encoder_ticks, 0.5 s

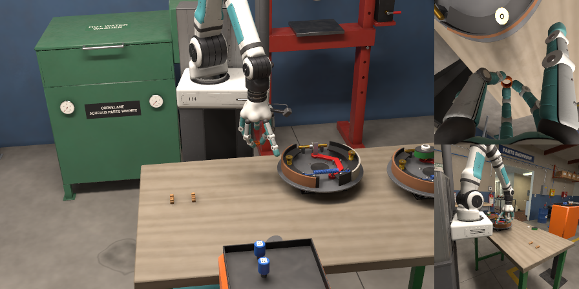R joints -31 7 134 -1 39 101, 376 187 141, 0 -1 -100, 35 -94 1, 19, tips 0 -16 146, 100 -33 140, 10 15 147, -11 15 146, -94 -30 144. Torso joints 722. Base. Camera 1966 267 1006, -87 -11 -48, -11 99 -4
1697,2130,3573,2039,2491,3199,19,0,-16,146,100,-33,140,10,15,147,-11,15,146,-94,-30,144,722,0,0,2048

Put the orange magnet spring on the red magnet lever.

1482,2196,3466,2049,2534,3401,5,0,-8,142,100,-33,141,5,8,143,-7,10,143,-94,-30,144,722,0,0,2048
